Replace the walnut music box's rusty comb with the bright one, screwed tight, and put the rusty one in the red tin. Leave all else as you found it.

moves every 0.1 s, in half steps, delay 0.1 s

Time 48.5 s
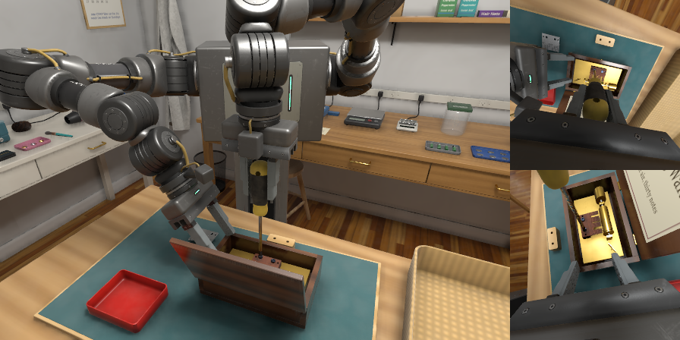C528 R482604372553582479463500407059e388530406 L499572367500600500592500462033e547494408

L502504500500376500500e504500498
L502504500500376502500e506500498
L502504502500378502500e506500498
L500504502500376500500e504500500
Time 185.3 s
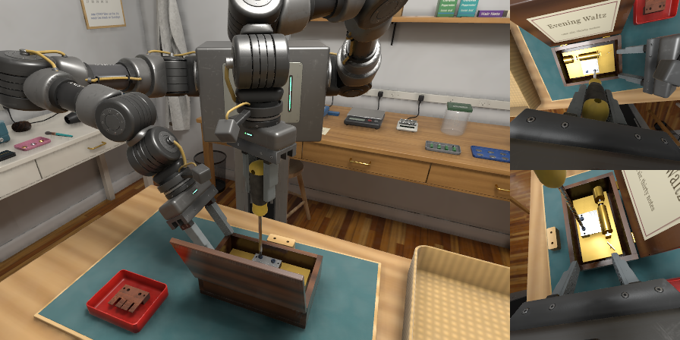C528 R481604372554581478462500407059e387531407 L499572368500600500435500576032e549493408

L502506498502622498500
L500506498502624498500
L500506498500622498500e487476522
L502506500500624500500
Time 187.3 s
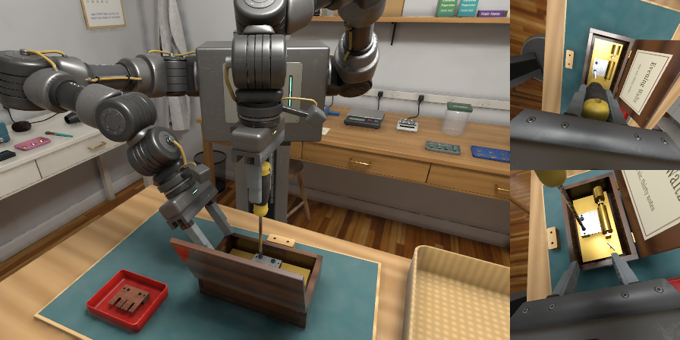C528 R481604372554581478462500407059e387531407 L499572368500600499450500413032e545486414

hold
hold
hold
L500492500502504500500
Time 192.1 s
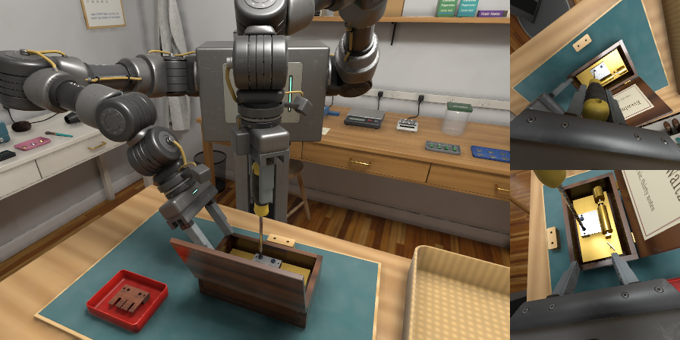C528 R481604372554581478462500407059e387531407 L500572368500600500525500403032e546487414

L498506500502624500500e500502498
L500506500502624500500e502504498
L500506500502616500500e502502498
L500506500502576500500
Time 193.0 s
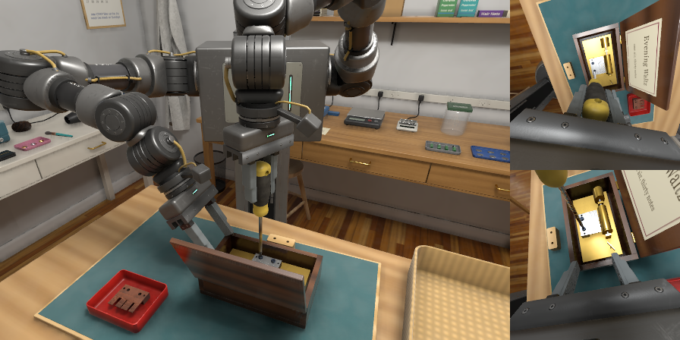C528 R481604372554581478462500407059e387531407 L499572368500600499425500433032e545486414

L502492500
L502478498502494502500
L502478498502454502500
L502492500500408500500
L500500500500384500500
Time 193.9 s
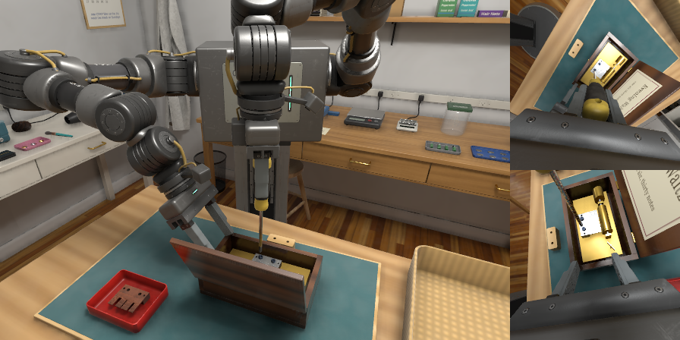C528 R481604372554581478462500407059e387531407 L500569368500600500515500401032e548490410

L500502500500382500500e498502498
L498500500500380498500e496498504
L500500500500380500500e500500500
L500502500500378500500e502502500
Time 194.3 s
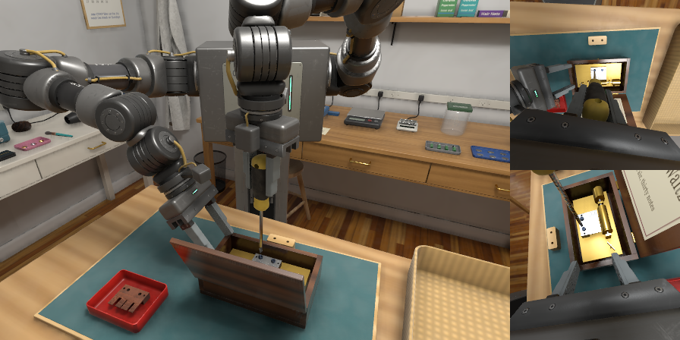C528 R481604372554581478462500407059e387531407 L500570368500600500585500448032e548492409

L500502500500378500500e502500500
L500502500500378500500e498498502
L498502500500380500500e500500500
L498502500500380500500e500500500
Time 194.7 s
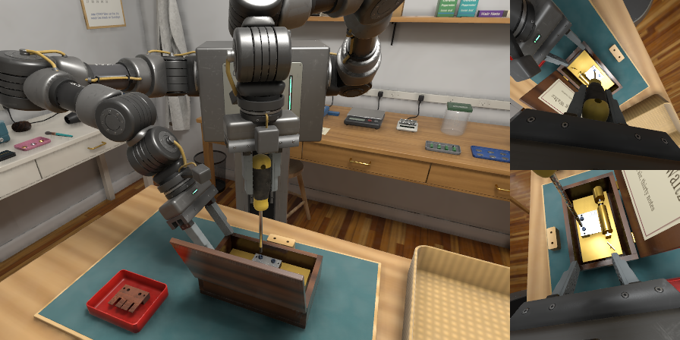C528 R481604372554581478462500407059e387531407 L500570368500600500594500533032e548492409

L500500500500380500500e500502498
L500502500500378500500e500502498
L500502498500378500500e498500500
L500502498500380500500e498502500
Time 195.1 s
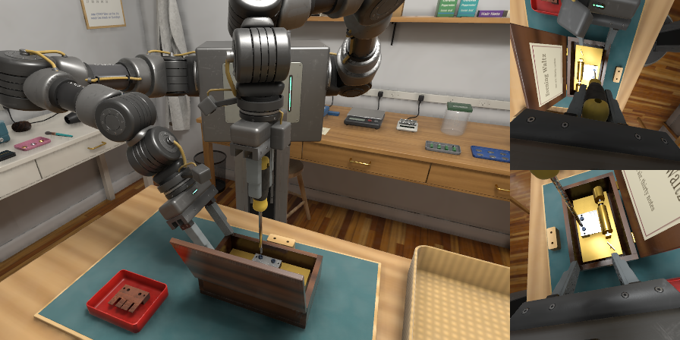C528 R481604372554581478462500407059e387531407 L500570368500600500545500589032e548492409

L498502500500380500500e500502500
L500502500500380500500e500504498
L500504498500386500500
L500510498500426500500
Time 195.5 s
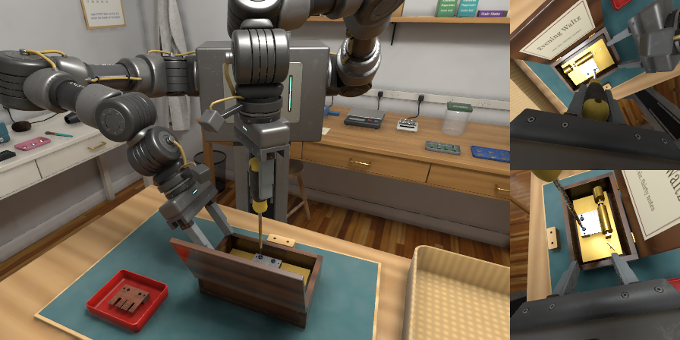C528 R481604372554581478462500407059e387531407 L499571368500600500451500587032e548493408

L500516498500480500500
L500512500500544500500
L502506502500594500500
L502506500500618500500
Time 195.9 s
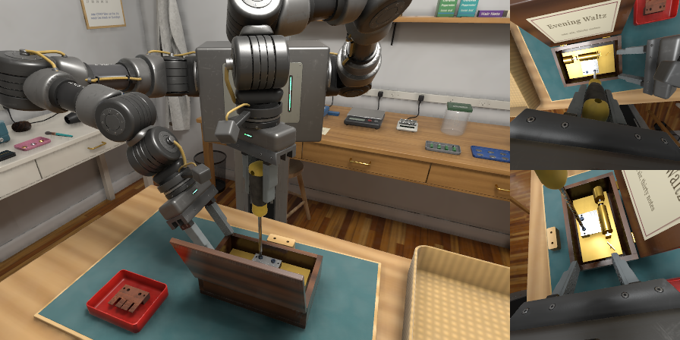C528 R481604372554581478462500407059e387531407 L499572368500600500435500576032e549495407

L500506500502622498500
L500506500502622498500e487474520
L500506500500622498500
L502506500500624500500
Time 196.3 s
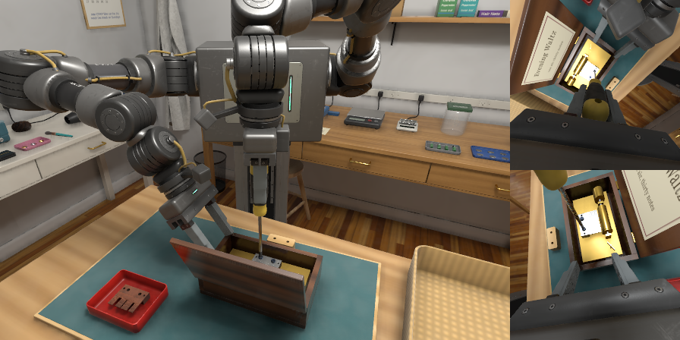C528 R481604372554581478462500407059e387531407 L499573368500600500503500600032e548490410

L502506500500624498500
L502506498500622498500e492492510
L502506498500622498500e496500502
L502506498500622498500e500502498
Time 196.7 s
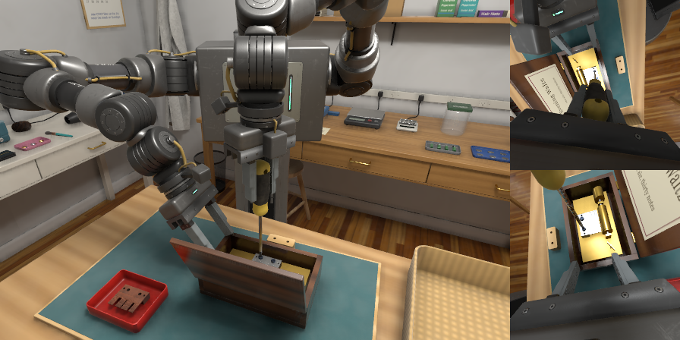C528 R481604372554581478462500407059e387531407 L500573368500600500585500552032e546486414

L502506498500622500500e500502498
L502506498500622500500e500502498
L500506498500622500500e500504498
L500506498500624500500e500504496
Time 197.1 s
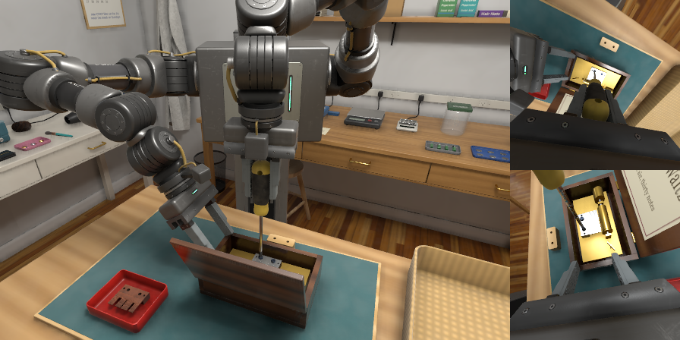C528 R481604372554581478462500407059e387531407 L500573368500600500595500468032e546486414

L500506498500622500500e500504496
L500506498500622500500e500502496
L498506498502624500500e498502498
L498506498502622500500e498502498
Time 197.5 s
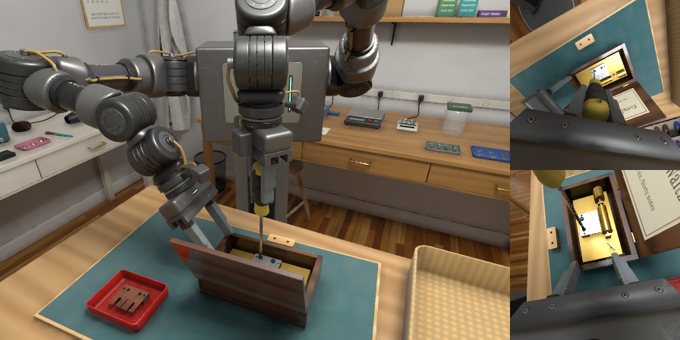C528 R481604372554581478462500407059e387531407 L500573368500600500546499411032e546487414

L498506498502624500500e500504498
L498506500502624500500e502504496
L500506500502614500500
L500506500502574500500e502500500
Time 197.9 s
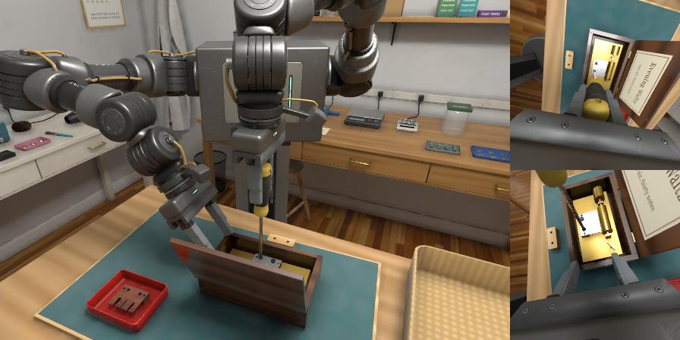C528 R481604372554581478462500407059e387531407 L500573367500600499451500413032e546487414

L500506500502530500500
hold
hold
hold
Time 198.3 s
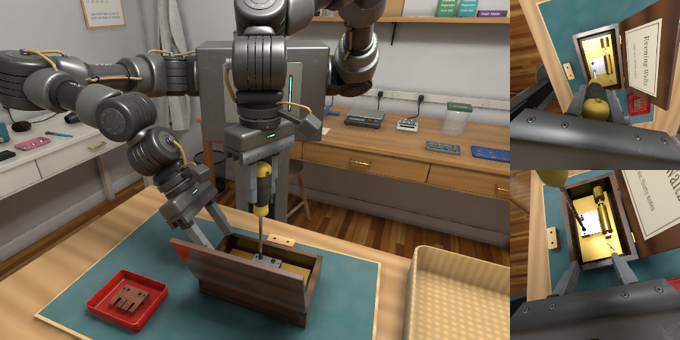C528 R481604372554581478462500407059e387531407 L500573367500600499425500434032e545486414

L502492500502462500500
L502480500500420500500
L502480500500394502500
L502492500500384502500
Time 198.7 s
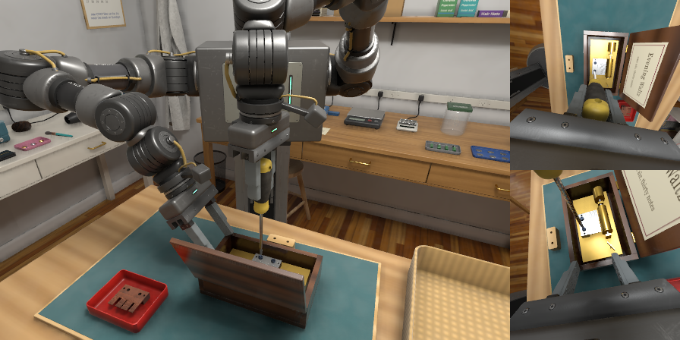C528 R481604372554581478462500407059e387531407 L500571367500600500446500416032e546487413

L502498500500380500500
L502500500500376500500
L500500500500376500500e504518488
L500502500500376500500e500508496
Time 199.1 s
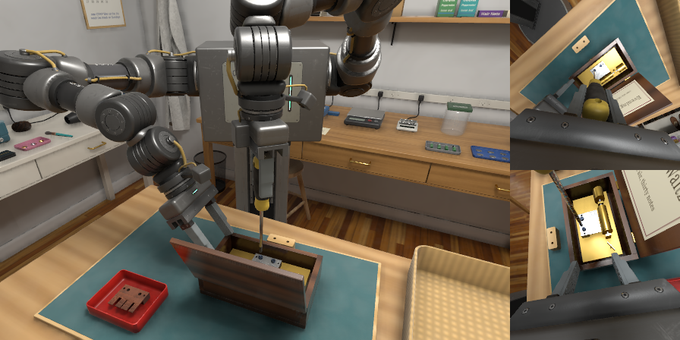C528 R481604372554581478462500407059e387531407 L500570368500600500539500408032e549491409

L498502502500376500500e498500502
L498500502500376500500e500500498
L500500500500376500500e500502498
L500502500500378500500e500500500
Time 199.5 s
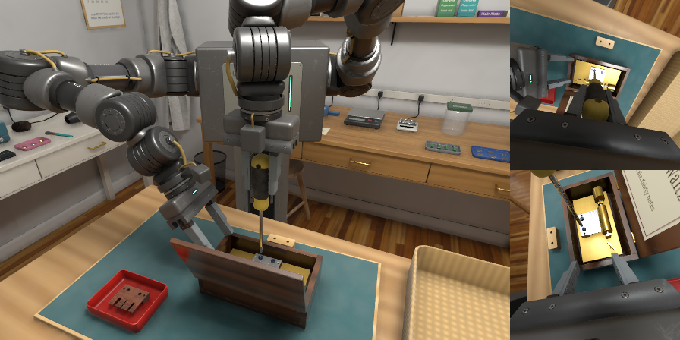C528 R481604372554581478462500407059e387531407 L500570368500600500596500474032e549492409

L498502500500376500500e498498502
L498500500500376500500e498500500
L498502500500376500500e498502500
L500504498500378500500e500502500
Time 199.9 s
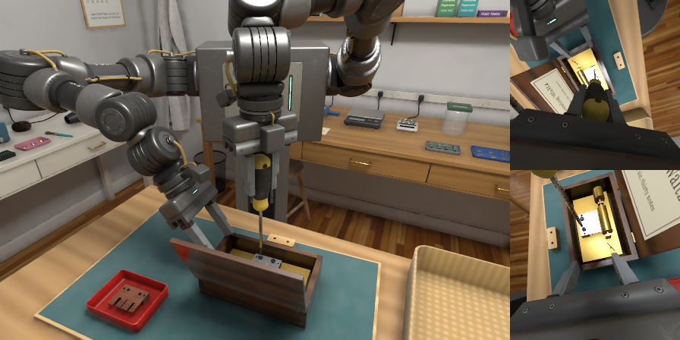C528 R481604372554581478462500407059e387531407 L500570368500600500581500559032e548492409

L500502498500376500500e498500500
L498502498500376500500e498500500
L498502498500376500500e498502500
L500502498500376500500e500502500
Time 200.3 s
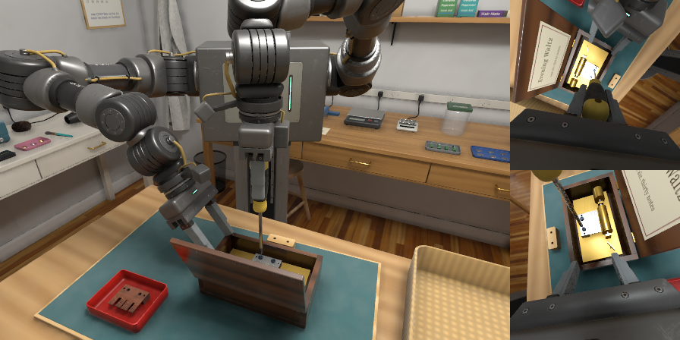C528 R481604372554581478462500407059e387531407 L499570368500600500516500599032e548492409

L500502498500376500500e500502500
L500502498500386500500e500500500
L500502498500426500500
L500500498500470500500
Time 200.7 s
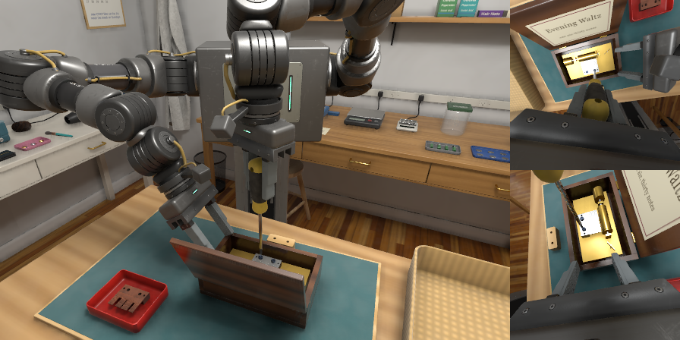C528 R481604372554581478462500407059e387531407 L499571368500600500434500575032e548493408

hold
hold
hold
L500508500
L500514498500508500500
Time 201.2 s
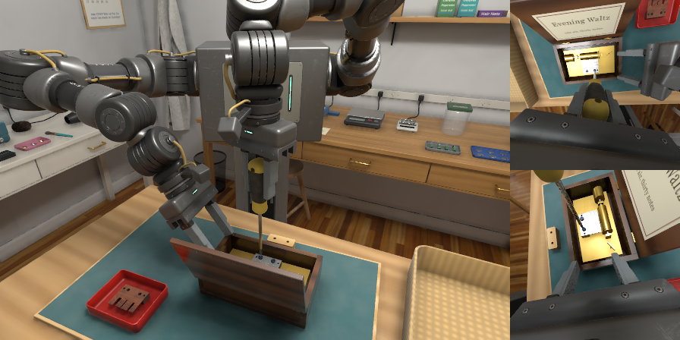C528 R481604372554581478462500407059e387531407 L499571368500600500425500566032e548493408

L500514498500550500500e502492506
L502510500500596500500e500480514
L502508502498620500500e497476518
L500508502500624498500e493478520
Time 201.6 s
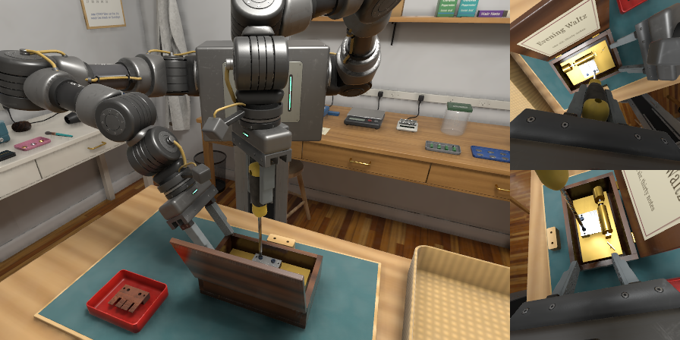C528 R481604372554581478462500407059e387531407 L499573368499600500452500588032e548491409

L500508500500624498500e487478520
L502508500500620498500e490484514
L502508500500602498500e494494508
L502508498500584498500e498500502
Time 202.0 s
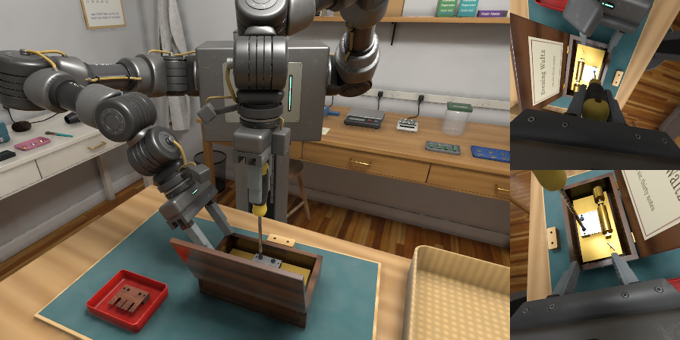C528 R481604372554581478462500408059e387531407 L499573368499600500537500593032e547487413

L502508498500574498500e498502500
L502508498500570498500e500502498
L502508498498568498500e500502498
L502508498498570500500e502502498
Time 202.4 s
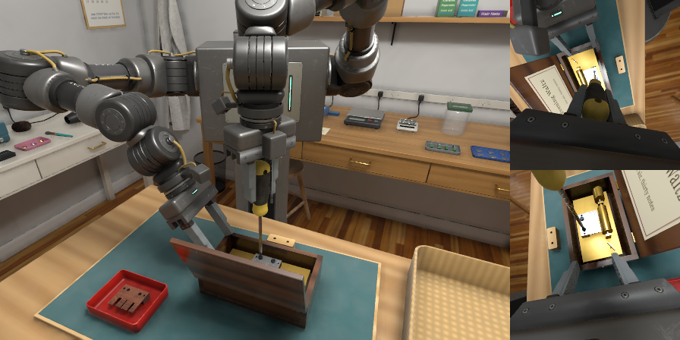C528 R481604372554581478462500407059e387531407 L499573368500600500580500559032e546487413

L502508498500570500500e500502500
L500508498500568498500e500502500
L500508498500568498500e500502498
L500508498500570500500e502504496
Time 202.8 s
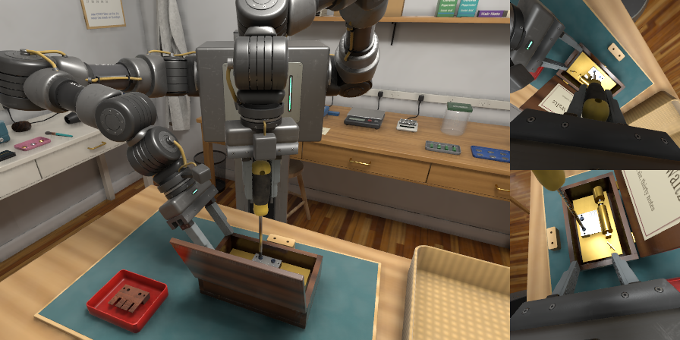C528 R481604372554581478462500408059e387531407 L500573368500600500599500514032e546486414

L502508496500570500500e502502498
L502508496500570500500e504504496
L500508498500570500500e502502498
L500508498498570500500e502504496
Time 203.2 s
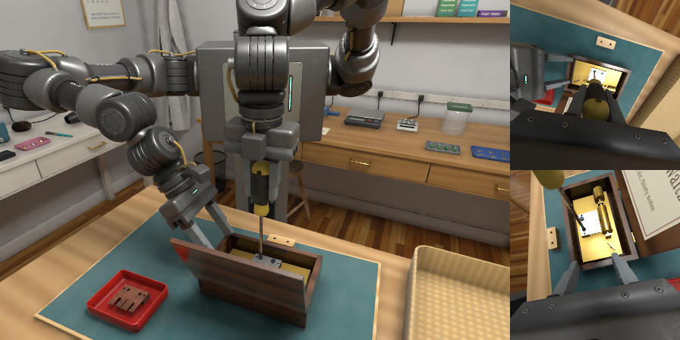C528 R481604372554581478462500408059e387531407 L500573368500600500591500459032e547486413

L500508498498570500500e502502498
L500508496500570500500e502504496
L500508496500572500500e500502498
L498508498500568500500e498500502
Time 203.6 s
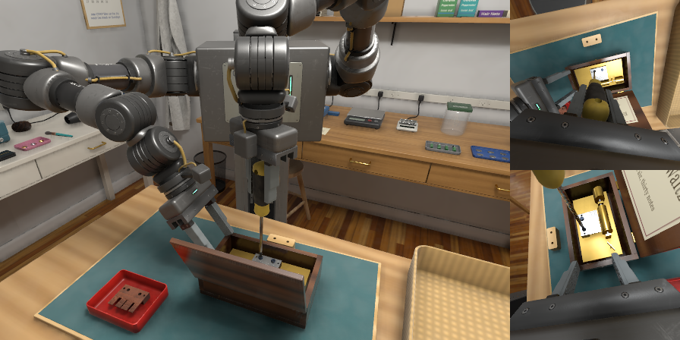C528 R481604372554581478462500408059e387531407 L500573368500600500561500421032e547487413

L498508498500554500500
L498508498500536500500e502504496
R500502498500500500500 L500500498500488500500e502502498
hold
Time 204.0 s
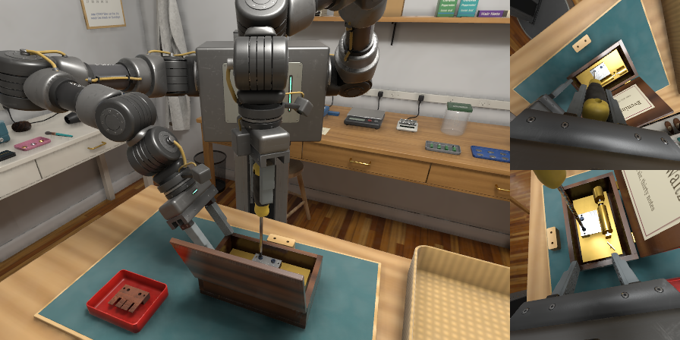C528 R481604372554581478462500408059e387531407 L500573368500600500535500406032e546486414

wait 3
R500504500
R500506500
L500496500
L500492500
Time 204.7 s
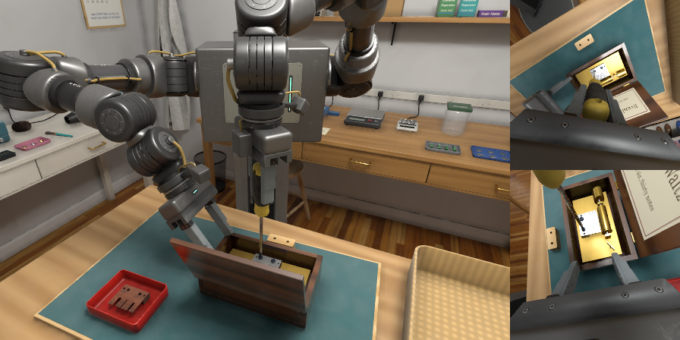C528 R481604371554581478462500408060e387531407 L500573368500600500544500410032e546486414

L500486498
L500482498
hold
L500496500
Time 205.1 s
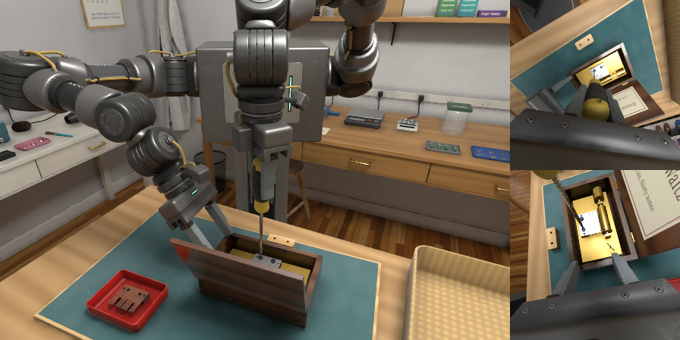C528 R481604371554581478462500408060e387531407 L500570368500600500544500410032e546485415

hold
hold
R500488502500500500495 L500480500502496502500
R498466506 L498464500504486504500
R491436518498500496500 L494464502508456508500
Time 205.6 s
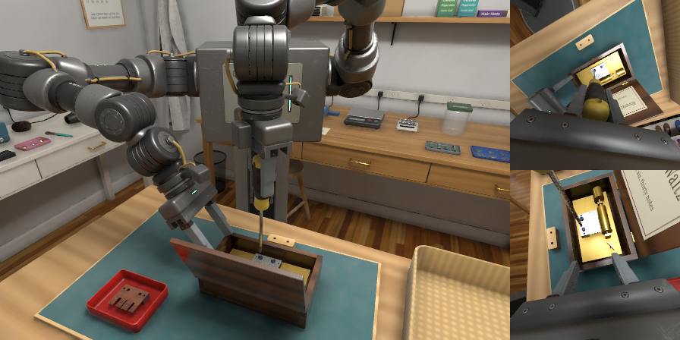C528 R481603372554581478462500408059e387531408 L500568368500600500545500411032e546485415

R481420535496500492500 L490480508514426512500
R474412547496498488500e446460552 L486490512519406515500
R472408549496498486500 L486496514523400517500
R476414547496498488500 L485500519527400515500
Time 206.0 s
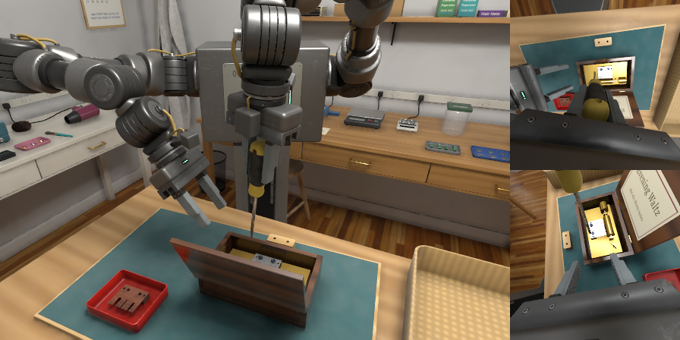C528 R477588378558578476462500407055e379524415 L498563369490599507580512441032e551487412

R477422543496500490500 L479504521534398513500
R483442533498500492500 L469510521542402513500
R487462522500498494500 L463516519550406512500
R494482510 L463524521556410512500
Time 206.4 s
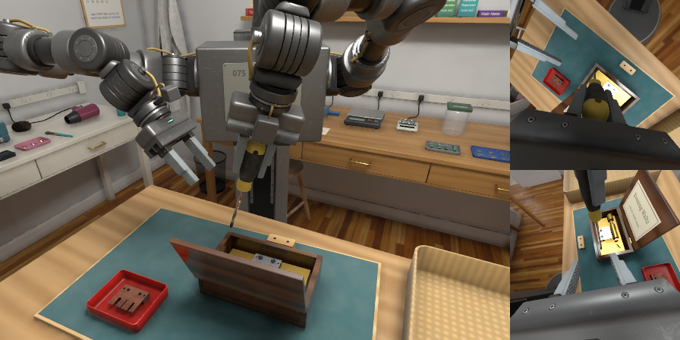C528 R473573386563573474462500407055e369519426 L494564372474595515597526504032e563497403

R500494502 L463528527559412514500
R502500500500500500500 L467526535554418512500
R504500500 L473522539548426510500e565604476
R510510498 L479516535536442509500e556580488
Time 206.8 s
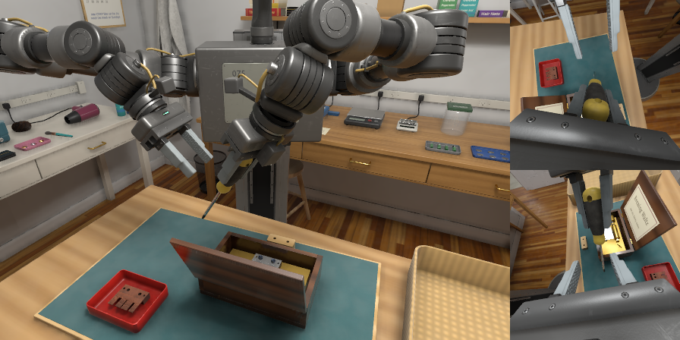C528 R472569388565572474463500407055e368518428 L485569378449581528564514576032e574519394

R520522493 L483512527524460507500
R530534487 L490506512514480504500
R535540485e531510463
R532536487
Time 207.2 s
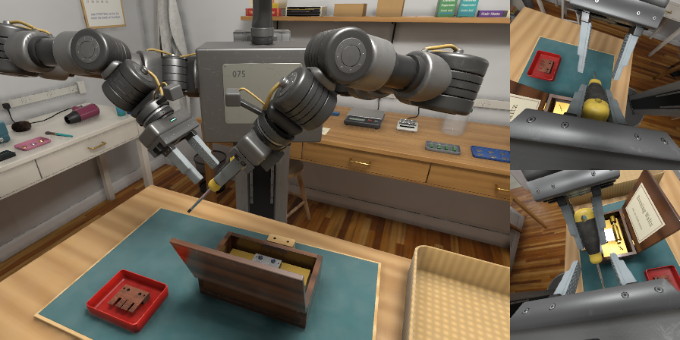C528 R476573387565571474463500407055e371520423 L482572384437574525537500593032e582531392

R524524493
R512512498
hold
hold
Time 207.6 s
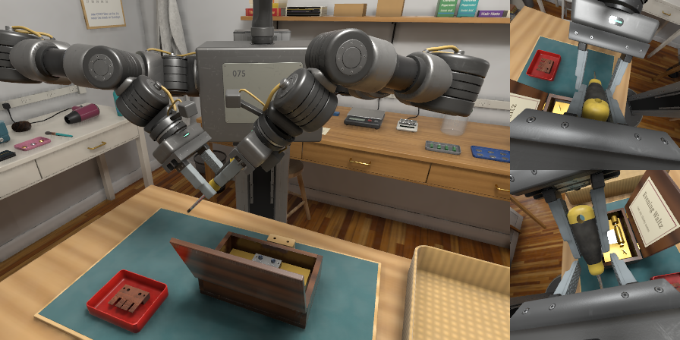C528 R481579384565571474463500407055e376522418 L482572384437573525537499593032e582531392

hold
hold
L500500502
L500500504
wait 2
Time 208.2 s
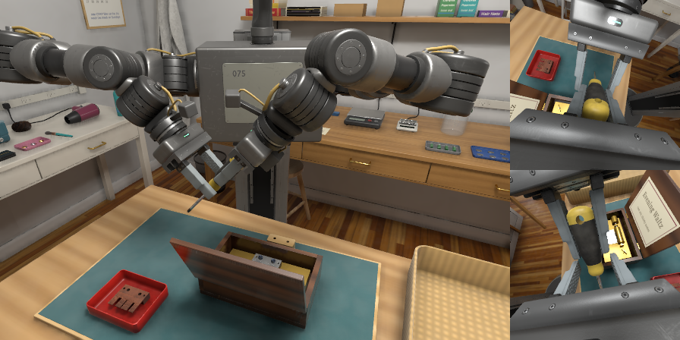C528 R481579384565571474463500407055e376522418 L482572384437574525537499593032e582531392

hold
R500500500500500500460
R500500500500500500460
R500500500500500500460
R500500500500500500460
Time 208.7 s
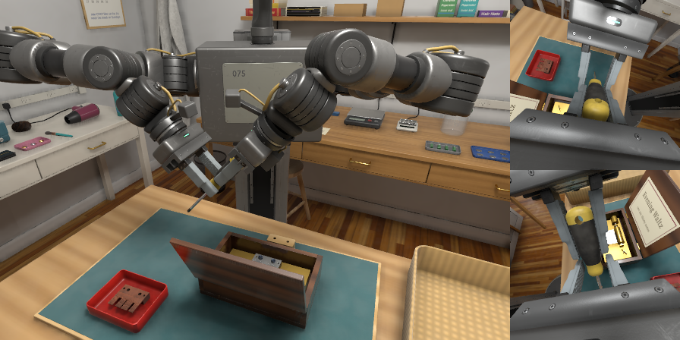C528 R481579384565571474463500407039e376522418 L482572384437574525537499593032e582531392

R500500500
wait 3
L500500500500500500538
hold
hold
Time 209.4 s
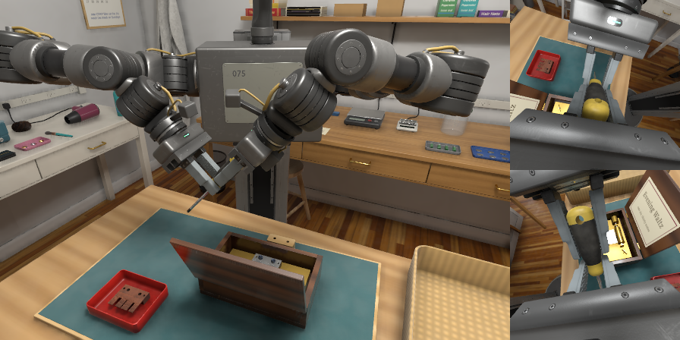C528 R481579384565571474463500407025e376522418 L482572384437574525537500593035e582531392

hold
hold
hold
L508490498
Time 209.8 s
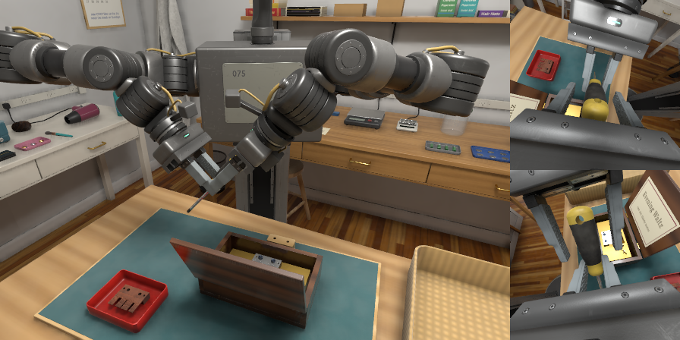C528 R481579384565571474463500407025e376522418 L482572384437574525537499593070e582531392

L522476493
L538458487
L549442482
L549440482
